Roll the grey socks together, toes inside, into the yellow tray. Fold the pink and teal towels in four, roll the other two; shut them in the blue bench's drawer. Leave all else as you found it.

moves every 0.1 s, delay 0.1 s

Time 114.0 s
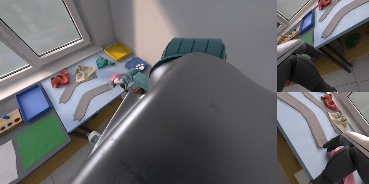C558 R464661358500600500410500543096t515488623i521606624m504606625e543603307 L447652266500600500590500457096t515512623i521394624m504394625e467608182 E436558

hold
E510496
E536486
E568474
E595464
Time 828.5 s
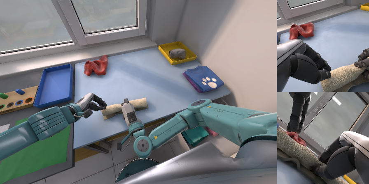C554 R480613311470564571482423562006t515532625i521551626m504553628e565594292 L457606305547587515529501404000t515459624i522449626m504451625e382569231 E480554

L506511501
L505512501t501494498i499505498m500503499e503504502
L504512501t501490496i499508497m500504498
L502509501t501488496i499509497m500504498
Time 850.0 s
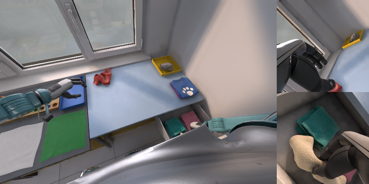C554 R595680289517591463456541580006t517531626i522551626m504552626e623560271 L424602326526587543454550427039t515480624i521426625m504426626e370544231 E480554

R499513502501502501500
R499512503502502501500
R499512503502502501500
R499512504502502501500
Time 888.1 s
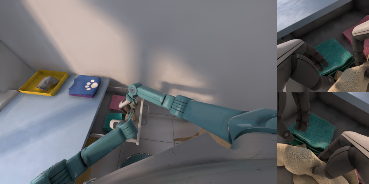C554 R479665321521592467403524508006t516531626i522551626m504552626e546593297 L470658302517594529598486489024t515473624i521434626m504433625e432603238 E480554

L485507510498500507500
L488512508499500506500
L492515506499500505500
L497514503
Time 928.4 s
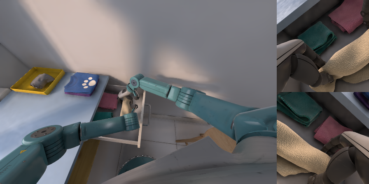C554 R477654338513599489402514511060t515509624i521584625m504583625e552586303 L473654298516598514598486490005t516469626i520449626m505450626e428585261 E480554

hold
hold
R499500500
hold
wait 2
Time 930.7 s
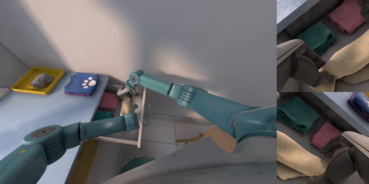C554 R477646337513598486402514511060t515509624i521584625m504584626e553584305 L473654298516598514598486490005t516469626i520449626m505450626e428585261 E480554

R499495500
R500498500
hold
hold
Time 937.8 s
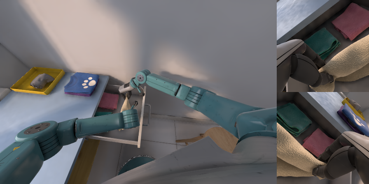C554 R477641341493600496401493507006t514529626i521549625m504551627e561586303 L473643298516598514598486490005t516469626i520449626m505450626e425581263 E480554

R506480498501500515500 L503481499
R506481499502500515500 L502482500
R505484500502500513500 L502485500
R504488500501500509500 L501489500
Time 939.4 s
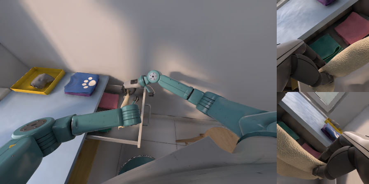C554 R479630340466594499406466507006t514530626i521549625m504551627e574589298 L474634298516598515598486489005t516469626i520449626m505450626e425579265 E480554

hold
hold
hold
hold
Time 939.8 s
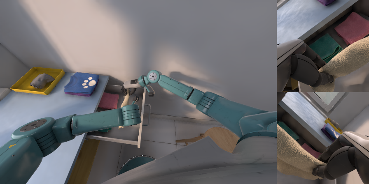C554 R479630340466594499406466507006t514530626i521549625m504551627e574589298 L474634298516598515598486489005t516469626i520449626m505450626e425579265 E480554

hold
hold
hold
hold
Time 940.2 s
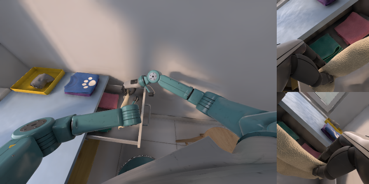C554 R479630340466594499406466507006t514530626i521549625m504551627e574589298 L474634298516598515598486489005t516469626i520449626m505450626e425579265 E480554

hold
hold
hold
hold
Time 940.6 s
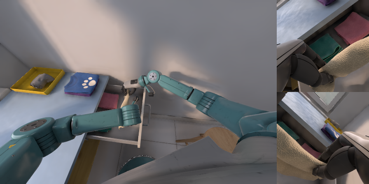C554 R479630340466594499406466507006t514530626i521549625m504551627e574589298 L474634298516598515598486489005t516469626i520449626m505450626e425579265 E480554

hold
hold
hold
hold
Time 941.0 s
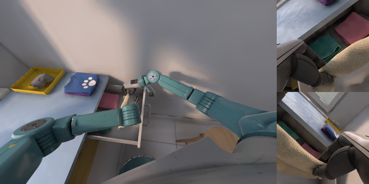C554 R479630340466594499406466507006t514530626i521549625m504551627e574589298 L474634298516598515598486489005t516469626i520449626m505450626e425579265 E480554

hold
hold
hold
hold
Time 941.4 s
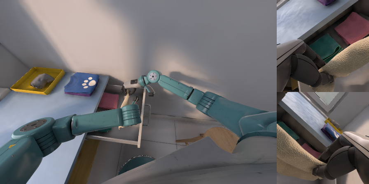C554 R479630340466594499406466507006t514530626i521549625m504551627e574589298 L474634298516598515598486489005t516469626i520449626m505450626e425579265 E480554

hold
hold
hold
hold
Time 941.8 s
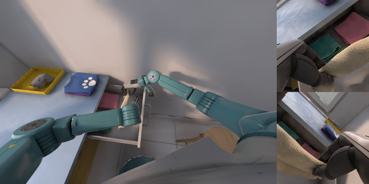C554 R479630340466594499406466507006t514530626i521549625m504551627e574589298 L474634298516598515598486489005t516469626i520449626m505450626e425579265 E480554

hold
hold
hold
hold
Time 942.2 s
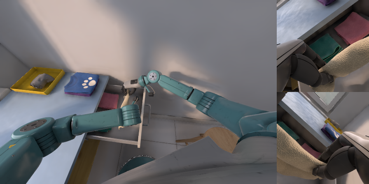C554 R479630340466594499406466507006t514530626i521549625m504551627e574589298 L474634298516598515598486489005t516469626i520449626m505450626e425579265 E480554

hold
hold
hold
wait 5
R502501499500500497500 L503501499
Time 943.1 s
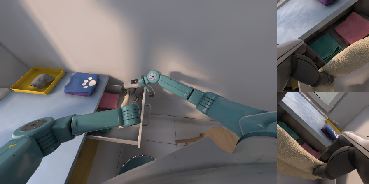C554 R479630340466594499406466507006t514530626i521549625m504551627e574589298 L474634298516598515598486489005t516469626i520449626m505450626e425579265 E480554

R504503499499500492500 L506501499
R507504499498500488500 L509502499500500499500
R509506499498500485500 L512503499
R510507499498500483500 L514503498499500499500e511500503
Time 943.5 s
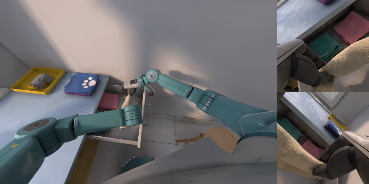C554 R481631340475597498403476507006t514529626i521549625m504551627e574587300 L476634298516598515598485489005t516469626i520449626m505450626e426579265 E480554

R510506499498500482500 L514502498499501498500
R509506499498500482500 L513503499
R509507498498500482500 L513504499499500498500e510507496
R510508499499500483500 L512506499499500496500e508510493
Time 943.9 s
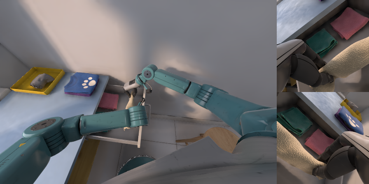C554 R486634339500600495400501508006t514529626i521549625m504551627e570583304 L482635297518597514598483489005t516469626i520449626m505450626e431580266 E480554

R510508499499500485500 L511507498499500495500e505510492
R509509499499500486500 L510509499500500495500
R509509499499500487500 L509510499500500494500
R506511499499500490500 L504511500500500494500
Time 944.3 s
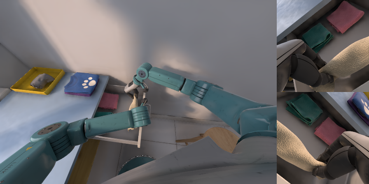C554 R491638339523597493403523508006t514529626i521549625m504550627e565581308 L487638296524596512597477489005t516470626i520449626m505450626e434584263 E480554

R502512499499500493500 L497511500500500495500
R496511500 L492509501500500497500
R490507501500500500500 L488506501500500498500
R487505501 L486504501
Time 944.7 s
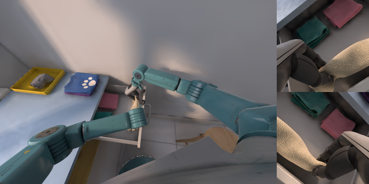C554 R492642338533594492406534507006t514529626i521549625m504550626e561581308 L487643296530595512595471489005t516470626i520449626m505450626e431586261 E480554

R486504501501500502500 L486503501500500499500
R486503502501500502500 L487503502
R487503502500500502500 L486503502
R486504502500500502500 L486504502500500501500
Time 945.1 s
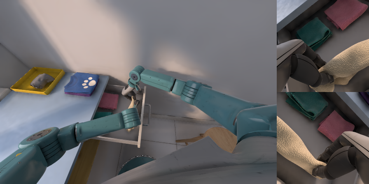C554 R487644339531595492406532507006t514529626i521549625m504550627e556581308 L481644297532594512595470490005t516470626i520449626m505450626e426586259 E480554

R486505501500500503500 L487505502500500502500
R486504501501500503500 L487505501500500503500
R487504502501500503500 L487505501500500503500e493497501
R487505502500500503500 L487505501500500503500
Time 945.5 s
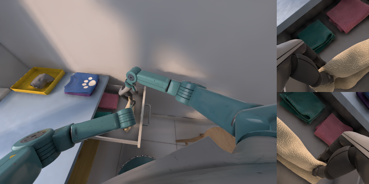C554 R481646340528596492404528507006t514529626i521549625m504550627e551582307 L476646298529595512595472490005t516470626i520449626m505450626e422586258 E480554

R487506502500500503500 L487505502500500503500
R487506501501500504500 L488506502501500504500
R488506501501500504500 L488506502501500504500
R488507501500500505500 L489507501500500504500
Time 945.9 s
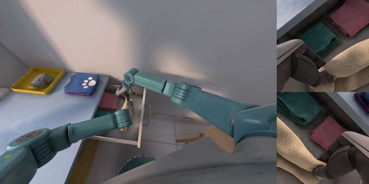C554 R475648340523597493403524508006t514529626i521549625m504550627e546582306 L470648298524596513597477489005t516470626i520449626m505450626e420585258 E480554

R488507501500500505500 L489507501500500505500
R489508501501500506500 L489508501501500506500
R489508501501500507500 L490507501501500507500
R492507501501500507500 L492506501501500507500
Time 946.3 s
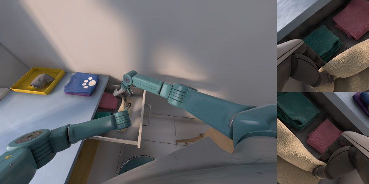C554 R470651341516598493402517507006t514529626i521549625m504550627e542583305 L465652299518598513598484489005t516469626i520449626m505450626e420585258 E480554

R494505501501500505500 L494504501501500505500
R497502501501500503500
L499501500500500501500
hold
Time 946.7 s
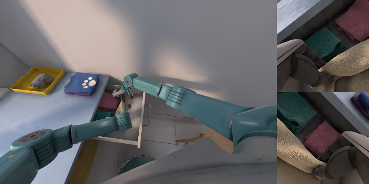C554 R467653341509599495401509508006t514529626i521549625m504550627e541584303 L462653299511598514599491489005t516469626i520449626m505449626e421585258 E480554

hold
hold
R500500500499500503500 L500500500500500502500
R500500500498500505500 L500500500501500504500
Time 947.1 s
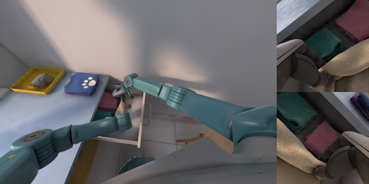C554 R467653341508600495401509508006t514529626i521549625m504550627e541584303 L462654299510599514599492489005t516469626i520449626m505449626e421585258 E480554

R501501500498500508500 L500500500501500506500
R500500500498500510500 L499500500502500507500
R500500501497500511500 L499500500502500508500
R501501501497500511500 L500500500502500509500
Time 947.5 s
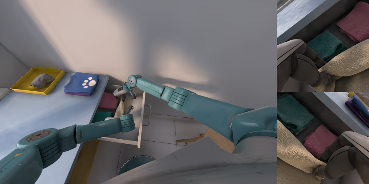C554 R466653341496600491400497507006t514529626i521550625m504551627e544586302 L461653299501599516599500489005t516469626i520449626m505449627e424586259 E480554

R501501501498500511500 L499501500501500509500e513499505
R500501501498500511500 L499501500501500508500
R500501500499500512500 L499501500501500508500
R499501499500499512500 L499501499501500508500
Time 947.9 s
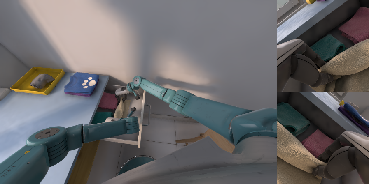C554 R466653342480597488402481508006t514530626i521550625m504551627e545588300 L461654299489598518599513489005t516469626i520448626m505449627e429586261 E480554

R500502500501500511500 L499501500501500509500
R499502500501500511500 L499501500501500508500
R500502500501500509500 L499501500501500507500
R499501500500500507500 L499501500501500505500e509497504
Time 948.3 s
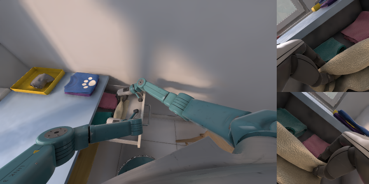C554 R465654341464593489407465507006t514530626i521550626m504551627e546591297 L460654299478596519596524489005t516469626i520448626m505449627e435587261 E480554

hold
R500501500500500501500
hold
hold
R500500500500500499500t502517496i500493498m500495497 Lt500485495i500509496m499505497
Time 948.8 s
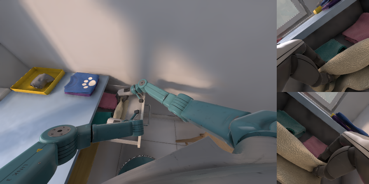C554 R465654342460591489408461507006t515530626i521550626m504551627e545591297 L460654299475595520596527490005t516468626i520448626m505449627e437586262 E480554

R500499500500500498500t501503498i501508501m500509499 L499500500499500499500t500498499i501494501m499491500
R499499500500500497500t501488499i500524501m500522499 L499500500499500498500t499514499i501479500m499477499
R499499500500500497500t500481499i499526499m501523499 L499500500500500498500t499520499i499476500m501474499e496502497
R500499500500500497500t500480499i499522498m501516498 L500499500500500498500t499521499i499480499m501482499e497503496
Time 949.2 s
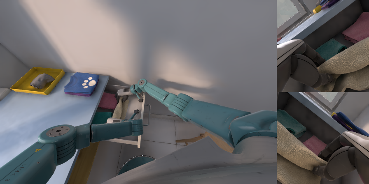C554 R465654341463592489407463507016t515529625i522560627m504561627e545591297 L459654299476595519596526489015t516470625i522441627m504439627e436586262 E480554

R500499500499500497500t500490499m500512498 L501499500500500498500t500516499i500487499m501489499e497503496
R500499500499500497500t500497500m500507499 L500500500t500511499i500494499e497503497
R499499500500500497500 L499500500500500498500t500508499e496502498
R499499500500500497500 Lt500504500e496501498
